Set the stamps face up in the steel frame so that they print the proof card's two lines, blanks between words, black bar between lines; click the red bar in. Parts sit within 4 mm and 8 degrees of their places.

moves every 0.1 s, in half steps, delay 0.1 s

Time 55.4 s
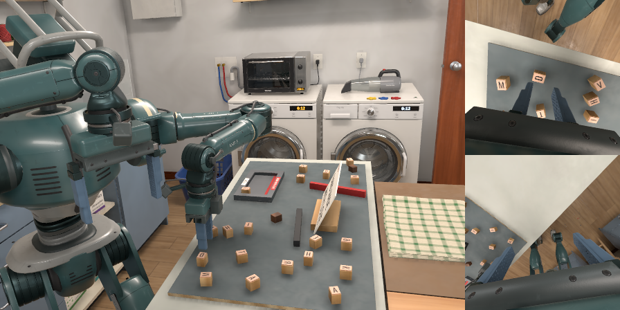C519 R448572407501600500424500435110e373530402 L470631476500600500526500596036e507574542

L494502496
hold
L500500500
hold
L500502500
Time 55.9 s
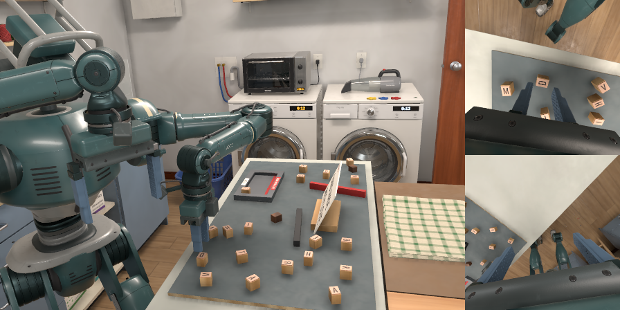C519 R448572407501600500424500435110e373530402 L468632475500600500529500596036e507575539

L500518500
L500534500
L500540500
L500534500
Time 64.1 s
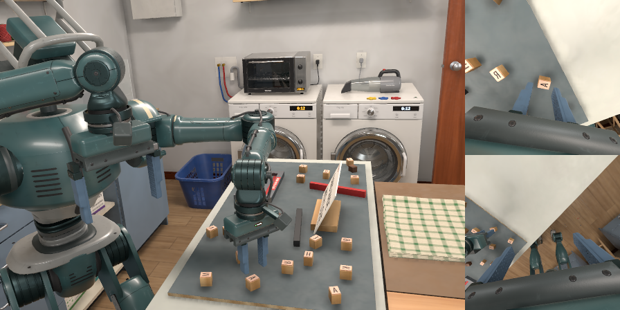C519 R448572407501600500424500435110e373531403 L498632449500600500415500448036e507576524

hold
L496516500
L493532498e500504494
L495538498
L499530498
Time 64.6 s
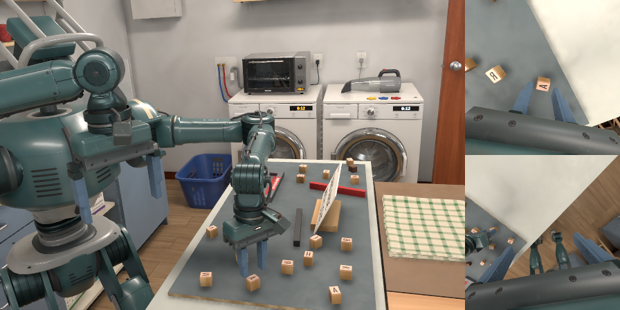C519 R448572407501600500424500435110e373531403 L497635449500600500415500448036e507577523

L500520500
L500512500500500500483
L500504500
hold
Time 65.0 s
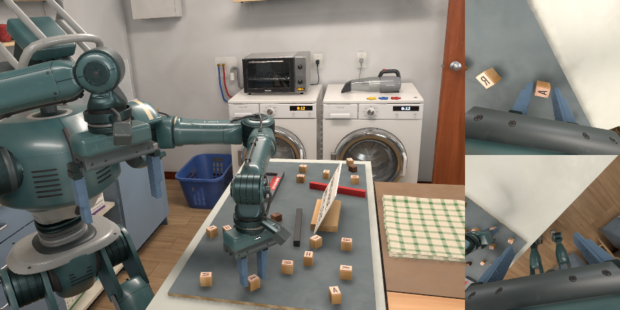C519 R448572407501600500424500435110e373531403 L497640448500600500415500448036e507578523

hold
L500496500
L500474500500500500493
L501452502500498500504
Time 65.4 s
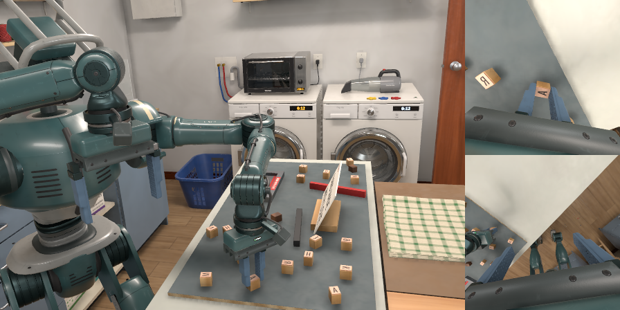C519 R448572407501600500424500435110e373531403 L497640448500600500415500448025e507578523

L500450513500494500500
L500462528500486500500
L502472555500472500500
L502478580500460500500
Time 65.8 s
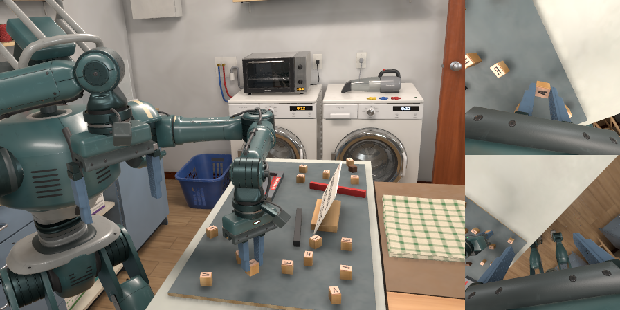C519 R448572407501600500424500435110e373531403 L497631451500600500417500444025e508575526

L502484608502446499500
L502490625503438501500
L503492633501434502500
L505492637501434502500
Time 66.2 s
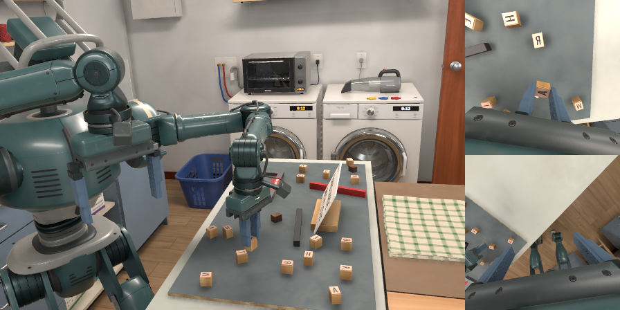C519 R448572407501600500424500435110e373531403 L498627472501600500443500418025e506575547

L503494638503434501500
L502496636503432501500
L504498635503432501500
L504500635503434501500e394508615
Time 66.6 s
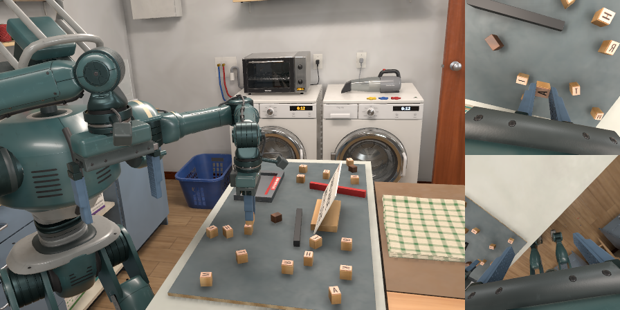C519 R448572407501600500424500435110e373531403 L499626501500600499488499401025e494576576

L505502637502432499500e381514605
L504504635502434499500e376518590
L504506635502432499500
L506508635501434502500
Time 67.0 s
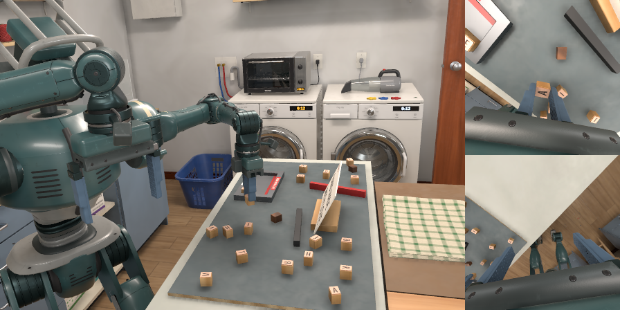C519 R448572407501600500424500435110e373531403 L500626529500600500536500407025e470578598

L507510636502434499500e383508540
L507510636502434499500e393508528
L504512631502434499500e405504519
L504510623502440499500e426504509
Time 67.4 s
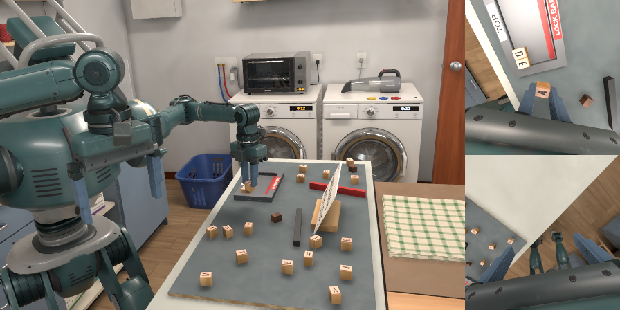C519 R448572407501600500424500435110e373531403 L501628557500600500575500434025e445580608

L505510603502450499500
L504508578502462499500
L502504546502478499500
L501502521500490500500
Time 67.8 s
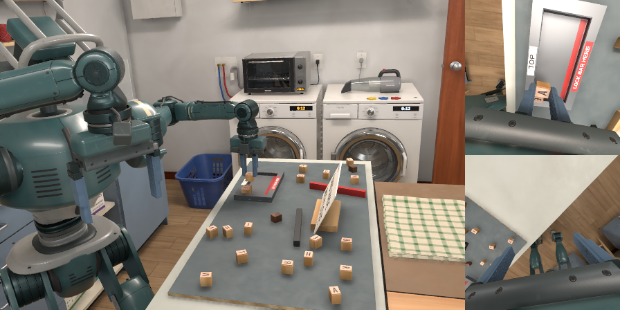C519 R448572407501600500424500435110e373531403 L502630579500600500594500466025e433580609

L500500506500496500500
hold
hold
hold
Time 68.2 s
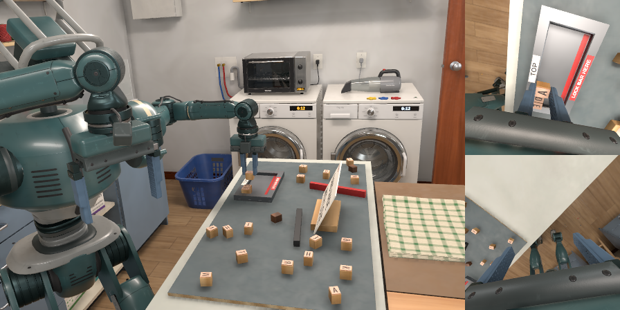C519 R448572407501600500424500435110e373531403 L502631582500600500596500471025e431580609

L498506488
L496514478
L497524480
L498530488
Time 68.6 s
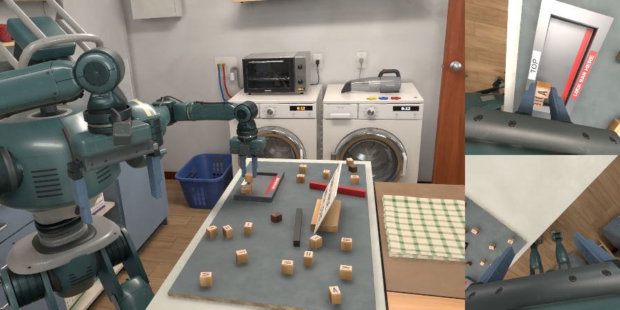C519 R448572407501600500424500435110e373531403 L501632579500600500596500470025e432580609

L498530494498500501500
L497524497
L497516497
L497508497
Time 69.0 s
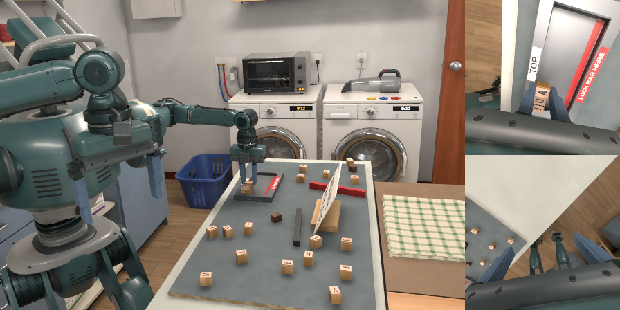C519 R448572407501600500424500435110e373531403 L501638578500600499596500470025e432581609

L499504496e500506500
L499502498500500500510e500506500
L499502498500500500506e502504499
Le500500500
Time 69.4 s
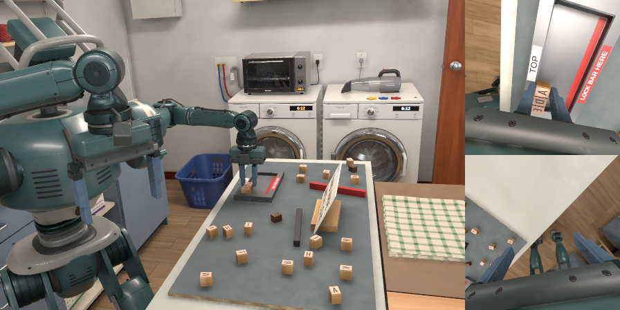C519 R448572407501600500424500435110e373531403 L501639577500600499596500470031e432582609

hold
L500496500
L500478500
L499460498
L500466489500508500500
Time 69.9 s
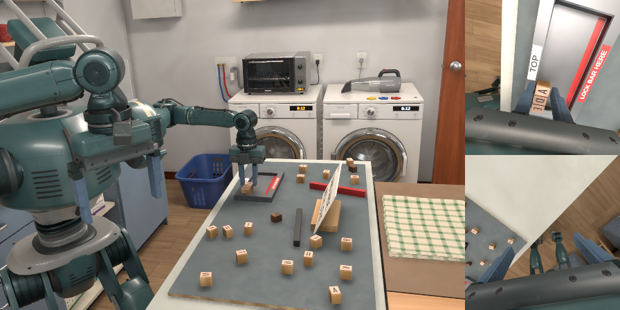C519 R448572407501600500424500435110e373531403 L501637577500600499596500470031e432582609

L503480473500518500505e516502498
Re499498498 L504488447501534502500
L505488421500550500500
L502488397500568500500
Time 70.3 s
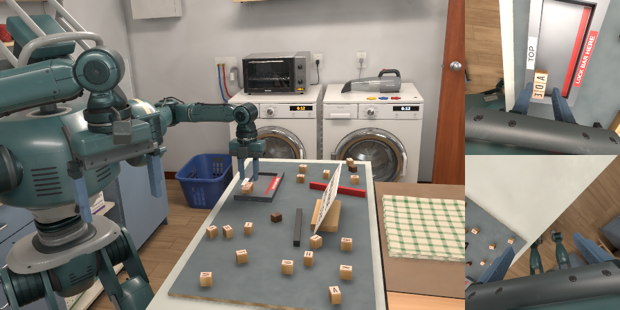C519 R448572407501600500424500435110e373530402 L501632572500600500591500458036e435581609

L501486378500580500500
L498492370498584501500
L497492368498586501500
L492494371498584501500e615496453
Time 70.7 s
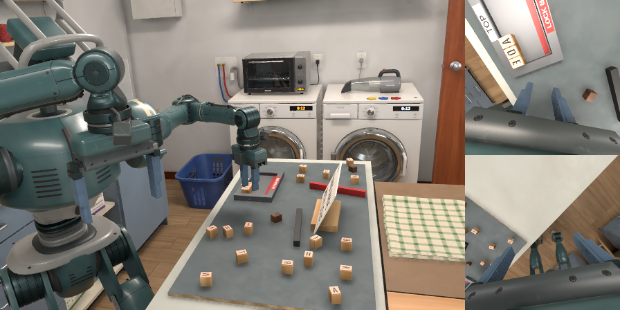C519 R448572407501600500424500435110e373531403 L501629548500600500556500417036e453579606

L487494368498584501500e621496435
L481496370498584501500e617492424
L475498372498586501500
L469500373498586501500
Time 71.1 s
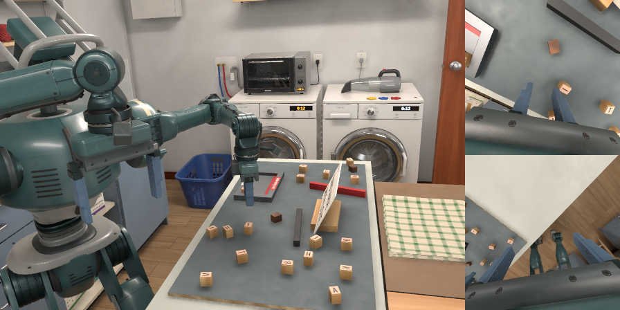C519 R448572407501600500424500435110e373531403 L498628521500600500499500400036e478578593

L465502374498584501500
L457506375498584501500
L454506378498584501500
L449508380498584501500e555488362
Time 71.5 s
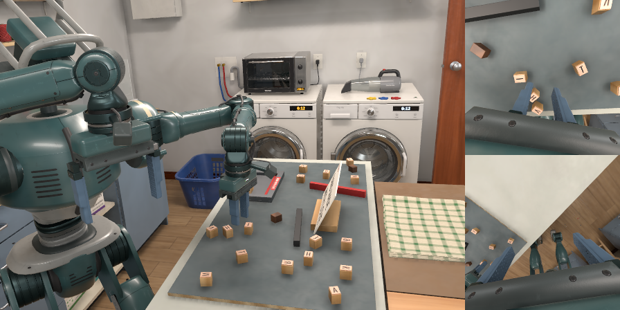C519 R448572407501600500424500435110e373531403 L491629494500600501441500419036e498575569

L447508383498584501500
L445510388497582499500
L445510395498576501500
L454508413498564501500
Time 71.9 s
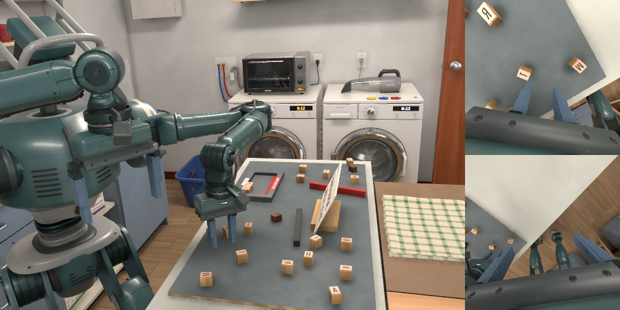C519 R448572407501600500424500435110e373531403 L480630470500600501405500468036e507574540

L465506436498548501500
L480504463498528501500e496498456
L490502480498514501500e499496479
Re500504500 Le500496494
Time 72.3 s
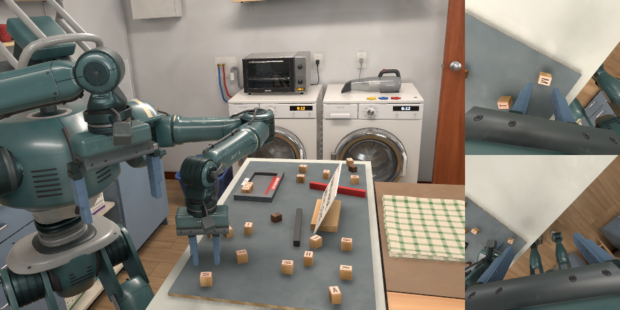C519 R448572407501600500424500435110e373531402 L472632456500600501400500504036e507575522

hold
hold
hold
hold
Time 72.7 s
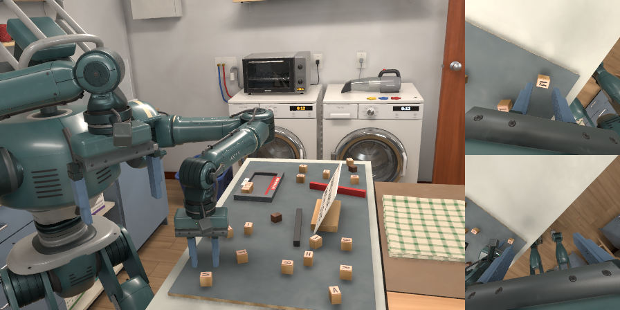C519 R448572407501600500424500435110e373531402 L471632455500600500400500506036e507574521

hold
L498518501
L497534503
L497538503
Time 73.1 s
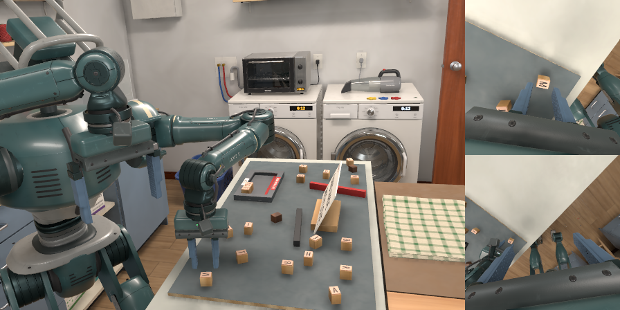C519 R448572407501600500424500435110e373531403 L471634455500600500400500505036e507575521

L501530502
L500522500
L500512500500498500483
hold
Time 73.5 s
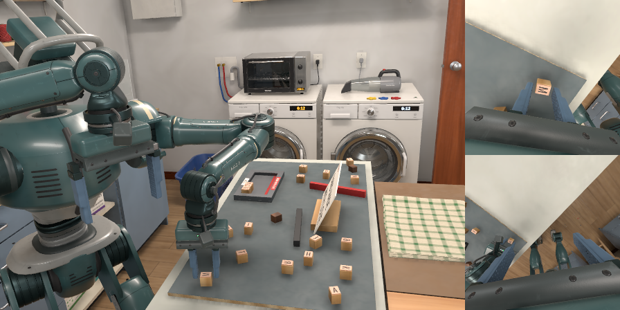C519 R448572407501600500424500435110e373531403 L471640455500600500400500505036e507578521

L500500500
hold
L500496500
L500474500
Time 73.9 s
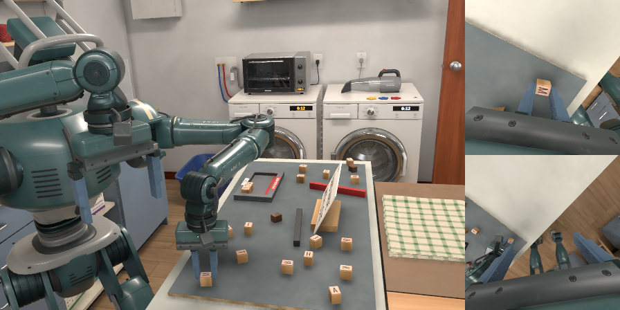C519 R448572407501600500424500435110e373531403 L471640455500600500400500505025e507578521

L500452500500500500493
L505450509499502498504
L513460523
L524472547500502500500
